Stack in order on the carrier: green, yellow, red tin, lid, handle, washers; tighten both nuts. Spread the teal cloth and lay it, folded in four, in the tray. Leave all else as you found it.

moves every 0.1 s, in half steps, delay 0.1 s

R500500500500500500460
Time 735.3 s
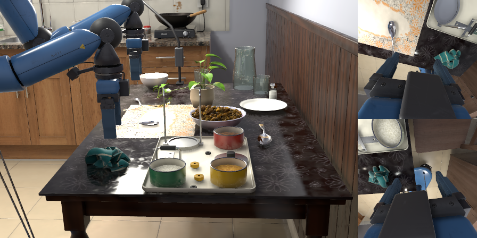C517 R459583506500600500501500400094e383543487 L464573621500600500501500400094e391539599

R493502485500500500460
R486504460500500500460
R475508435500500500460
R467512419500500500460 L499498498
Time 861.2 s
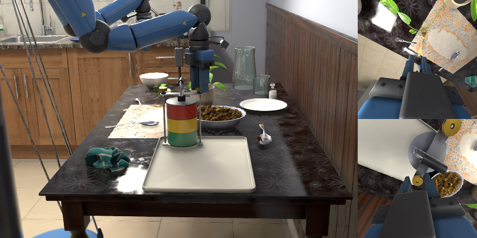C517 R516581595499600500439499579038e440532574 L465567728503600498528498404021e401533686

R499500498500382500500 L537508403482536471500
R499500498500380500500 L538508394480538470500
R500498500500380500500 L536508393480540470500
R500500500500382500500 L536508393480542470500
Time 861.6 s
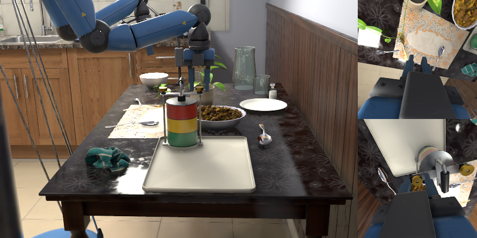C517 R516581595499600500400499503038e440532574 L473569708519597483501483401021e395536680

R500500500500382500500 L536508393480542470500
R500500500500382500500 L536506393480540470500
R500500500500382500500 L536506393479538471500
R500500500500382500500 L534506392479538471500
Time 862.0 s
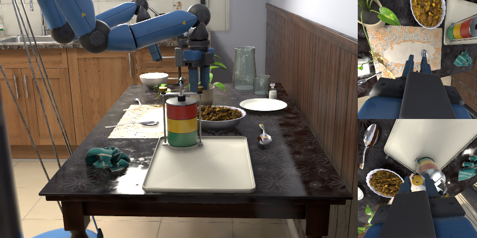C517 R516581595500600499435499424038e440533574 L481570684531587462466473410021e391538675

R500498500500382500500 L534506392480540470500
R500498500500382500500 L532504394480540470500
R500500500500382500500 L532504394480540470500
R500500500500382500500 L532504394479540468500
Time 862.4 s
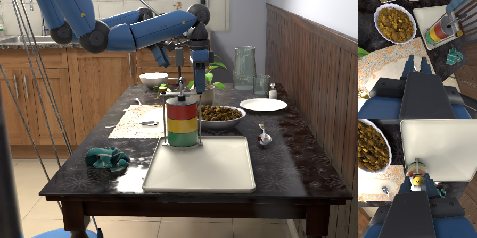C517 R516581595500600500519500402038e440533574 L488572661534573440435472429021e392538672

R500500500500382500500 L530504395480540470500
R500500500500380500500 L529504396480540470500
R500500500500382500500 L529504396480540470500
R500500500500382500500 L529504396480538470500
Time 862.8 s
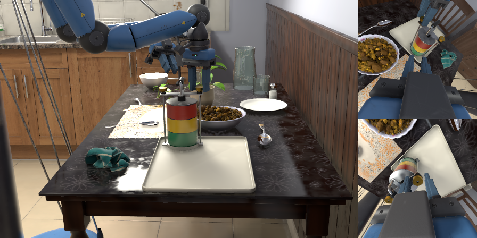C517 R516581595500600500589500455038e440533573 L495573637528555421412481456021e400535671

R500498500499382498500 L527504400482538471500
R499498498499382498500 L521506415484532477500
R499500498500380500500 L515508430489522483500
R500500500500382500500 L510512443495512491500
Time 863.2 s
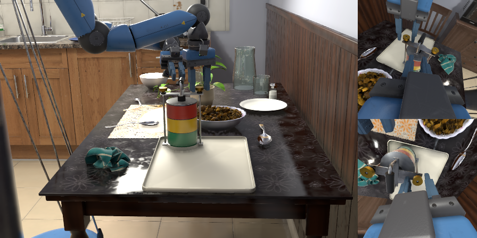C517 R516581595501600500591499541038e440533573 L501574616514539409401496484021e416528667

R498498501500382500500 L508512452
R498498501500382500500 L505514459
R500500500500390500500 L502514465
R500500500500430500500 L501508479
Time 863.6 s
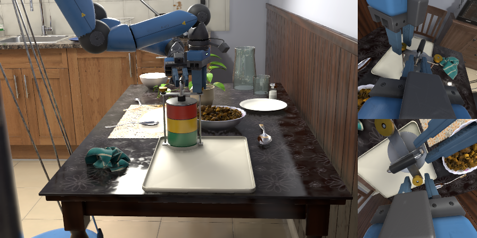C517 R516581595500600501525499597038e440533573 L503577605510536407401500489021e424523663

L502502493
hold
R500500500500500500500
hold
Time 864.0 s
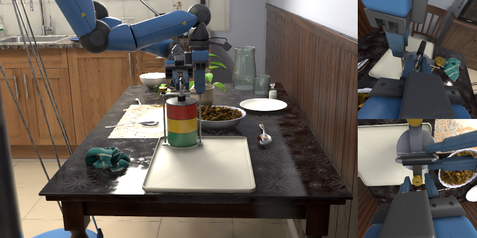C517 R516581595500600501494499600038e440533574 L503579602510536407401500489021e425522662

R499498498
hold
R500500500500500500478 L500498500500500500479
hold
hold
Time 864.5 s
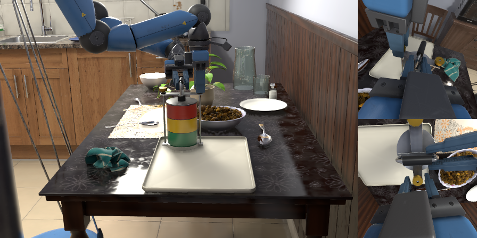C517 R516581595499600501494499600038e440533573 L503578602510536407401500489021e425522662

hold
hold
hold
hold
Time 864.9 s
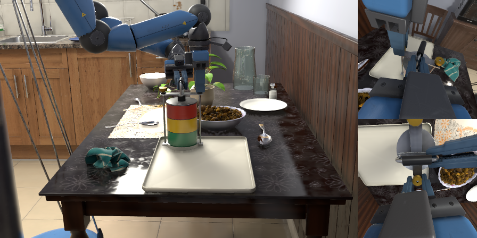C517 R516581595499600501494499600025e440532573 L503578603510536407401500489007e425522662

hold
R497498500500508500500
R497498500500550500500
R500500500500596500500
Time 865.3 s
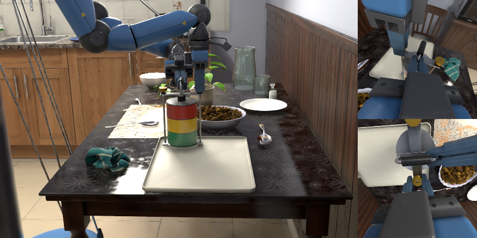C517 R516581595500600501501499600024e440533573 L503578603510536407401500489006e425523662

R500500500500614500500
R500500500500618500500
R500500500500618500500
R500500500500618500500
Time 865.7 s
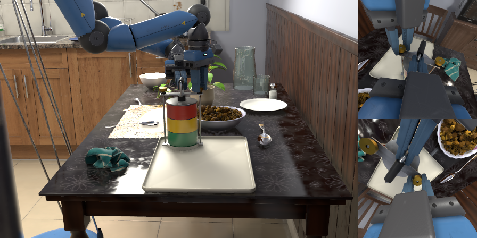C517 R516581595500600501576499564024e440533573 L503578603510536407401500489006e425523662

R500500500500618500500
R500500500500618500500
R500500500500618500500
R500500500500620500500
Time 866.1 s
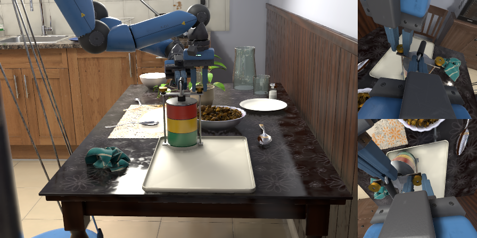C517 R516581595501600500598499480024e440533573 L503578603510536407401500489006e425523662

R500500500500620500500
R500500500500618500500
R500500500500618500500
R500500500500618500500
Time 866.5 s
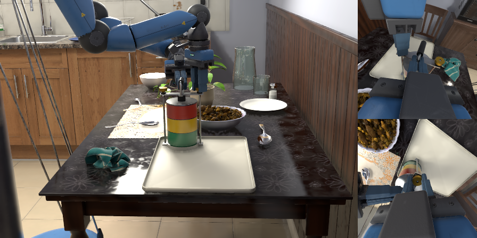C517 R516581595500600499546499411024e440533574 L503578603510536407401500489006e425523662

R499500498500618500500
R499500498500618500500
R500500500500618500500
R500500500500618500500
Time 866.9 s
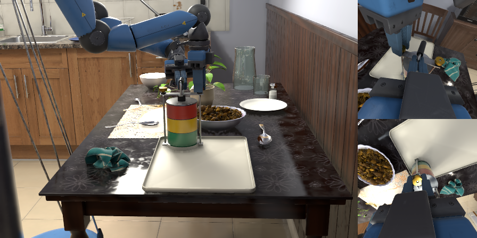C517 R516581595500600499459499409024e440533574 L503578603510536407401500489006e425523662

R500500500500620500500
R500500500500620500500
R498500501500618500500
R498500501500618500500
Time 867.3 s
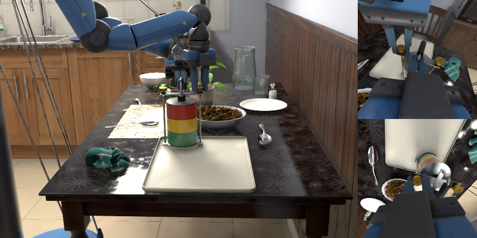C517 R516581595499600500403499476024e441532574 L503578602510536407401500489006e425523662

R500500500500618500500
R500500500500618500500
R500500500500618500500
R498500501500612500500
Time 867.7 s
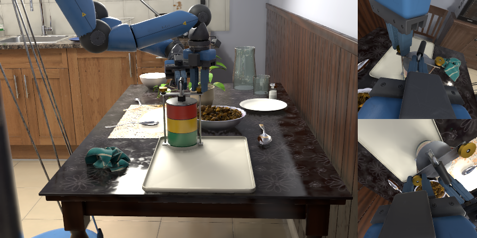C517 R516581595499600500421499561024e441532574 L503578602510536407401500489006e425523662

R500500500500570500500
hold
hold
hold
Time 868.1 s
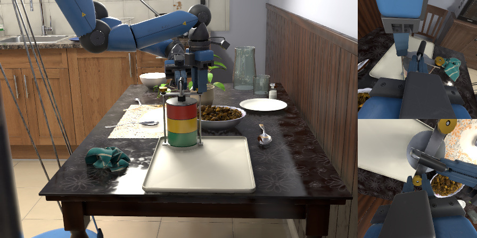C517 R516581595499600500452499588024e440532574 L503578603510536407401500489006e425523662

R498500501500500500514
hold
hold
hold
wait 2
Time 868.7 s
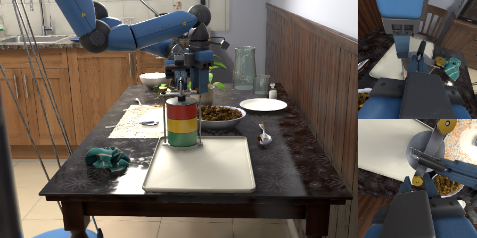C517 R516581596499600501452499588038e440532574 L503578603510536407401500489006e425523662

R499498498499474498500
R499498498499426498500
R500500500500392500500
R500500500500382500500
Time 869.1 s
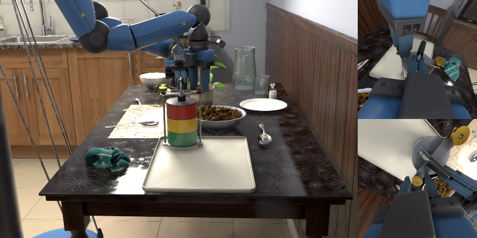C517 R516581595500600500424500565038e440533574 L503578603510536407401500489006e425523662

R500500500500382500500
R500498500500382500500
R500498500500382500500
R500500500500382500500
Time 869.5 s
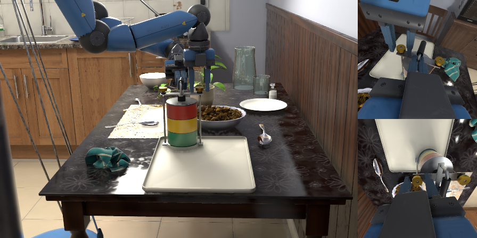C517 R516581595500600500402500481038e440533574 L503578603510536407401500489006e425523662

R500500500500382500500
R500500500498382501500
R500498500498382501500
R500498500500382500500
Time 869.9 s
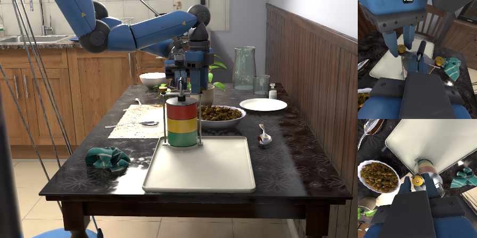C517 R516581595500600499454499411038e440533574 L503578603510536407401500489006e425523662

R500500500500382500500
R499500498500382500500
R500500500500382500500
R498500501500382500500
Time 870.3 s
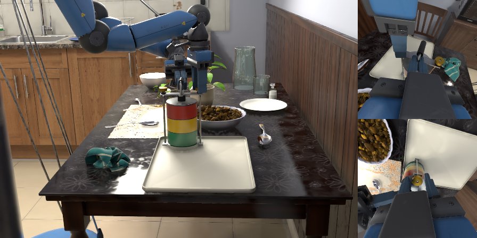C517 R516581595500600500541500409038e440533574 L503578603510536407401500489006e425523662

R498498501500382500500
R500498500500380500500
R500500500500382500500
R500500500500382500500
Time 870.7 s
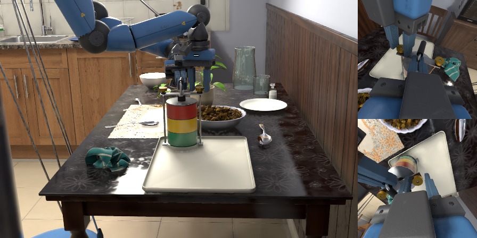C517 R516581595500600500597500475038e440533573 L503578603510536407401500489006e425523662

R500500500499382498500
R500498500499382498500
R497498500500382500500
R500498500500382500500
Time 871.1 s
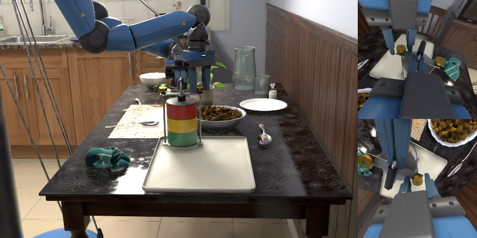C517 R516581595500600500580499560038e440533573 L503578603510536407401500489006e425523662

R500500500500380500500
R500500500500382500500
R499500498500408500500
R500500500500456500500
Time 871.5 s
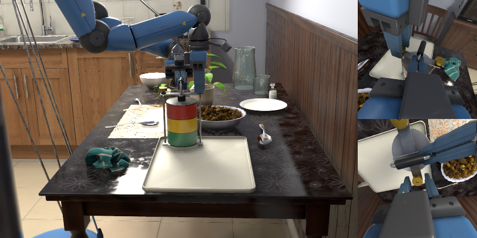C517 R516581595500600501505499600038e440533573 L503578603510536407401500489006e425523662

hold
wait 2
R497498500500500500478
hold
R500500500
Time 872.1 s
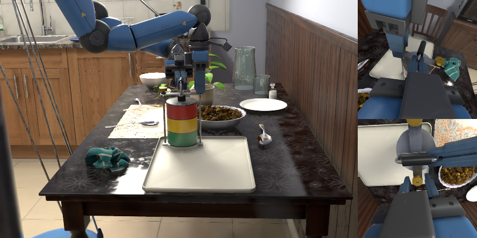C517 R516581595500600501494499600038e440533573 L503578603510536407401500489006e425523662

hold
hold
hold
hold
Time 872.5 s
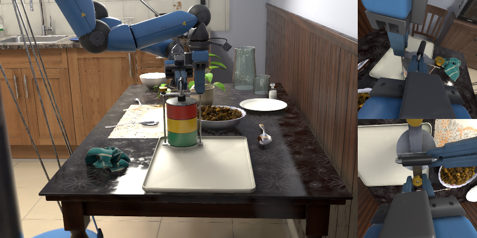C517 R516581595500600501494499600026e440533573 L503578602510536407401500489006e425523662

hold
R500500500500528500500
R500500500500576500500
R500500500500606500500
R500500500500616500500
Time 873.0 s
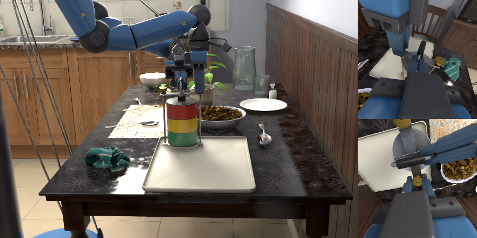C517 R516581595500600501521499598026e440533573 L503578602510536407401500489006e425523662

R500500500500618500500
R500500500500618500500
R500500500500618500500
R500500500500618500500
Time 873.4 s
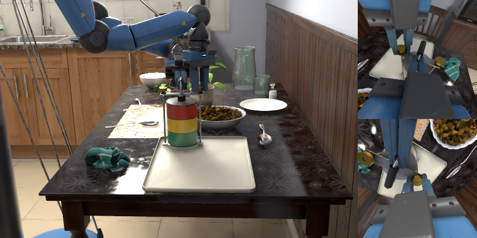C517 R516581595500600500589500546026e440533573 L503578602510537407401500489006e425523662

R499500498500620500500
R499500498500620500500
R499500498500618500500
R499500498500618500500
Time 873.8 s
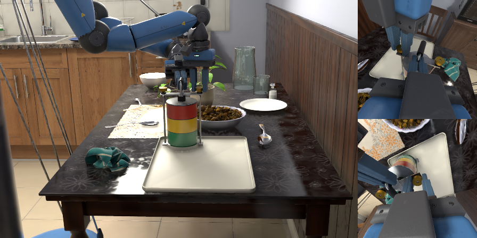C517 R516581595500600500591500459026e440533574 L503578602510537407401500489006e425523662

R499500498500618500500
R499500498500620500500
R499500498500620500500
R499500498500618500500
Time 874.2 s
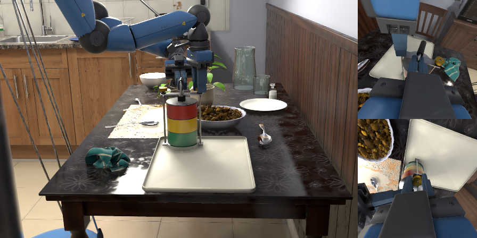C517 R516581595500600500524499403026e440533574 L503578602510537407401500489006e425523662

R499500498500618500500
R497500500500618500500
R497500500500618500500
R498500501500620500500
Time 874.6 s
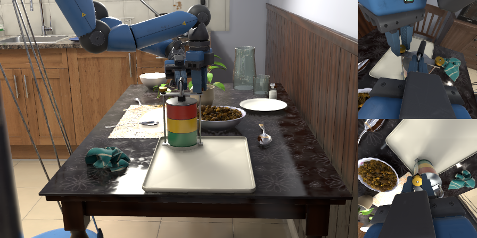C517 R516581595500600499440499420026e440533574 L503578602510537407401500489006e425523662

R500500500500620500500
R498500501500618500500
R498500501500618500500
R500500500500620500500
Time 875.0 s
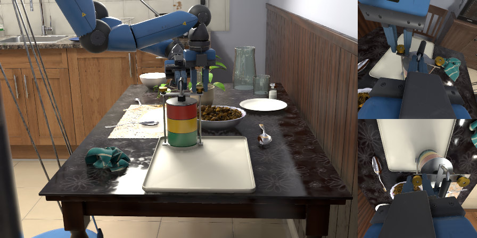C517 R516581595499600500400499498026e440532574 L503578602510537408401500489006e425522662

R500500500500620500500
R500500500500618500500
R500500500500592500500
R500500500500544500500
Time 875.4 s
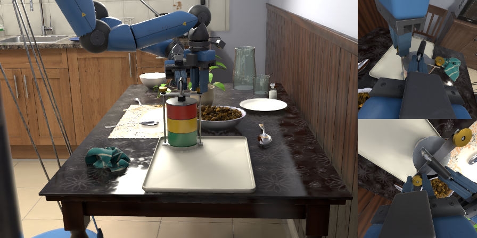C517 R516581595499600500436499577026e440532574 L503578602510537408401500489006e425522662

R500500500500512500500
hold
hold
R500500500500500500512
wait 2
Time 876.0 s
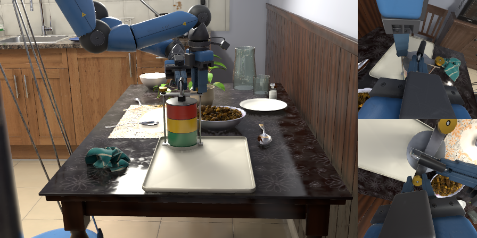C517 R516581595499600500452499588026e440532574 L503578602510537408401500489006e425522662

hold
hold
hold
R497498500500474500500
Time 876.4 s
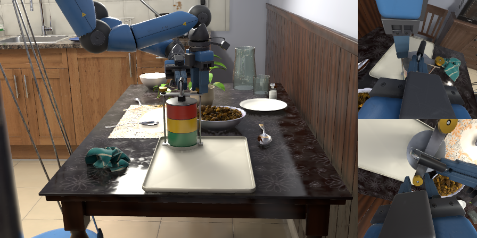C517 R516582595499600500452499588038e440532574 L503578602510537408401500489006e425523662

R497498500500426500500
R498500501500392500500
R500500500500384500500
R500500500500382500500
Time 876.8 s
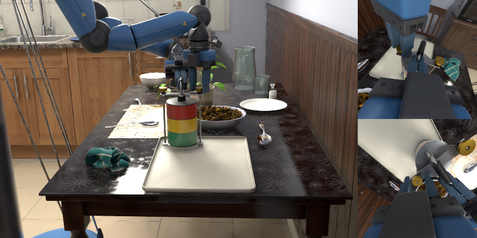C517 R516582595499600500411499547038e440532574 L503578602510537408401500489006e425523662

R500498500500382500500
R500498500500382500500
R500500500500382500500
R498500501500408500500
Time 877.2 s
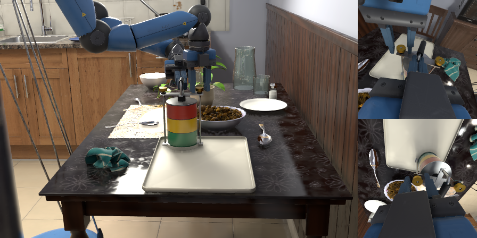C517 R516581595499600499408499460038e440532574 L503578602510537408401500489006e425523662

R497500500500456500500
hold
hold
R500498500
hold
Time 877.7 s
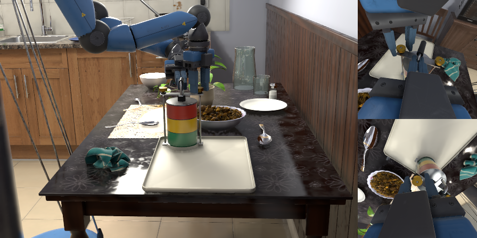C517 R516582595500600499425499434038e440533574 L503578602510537408401500489006e425523662

hold
hold
R500498500
hold
hold
hold
R498498501500500500478
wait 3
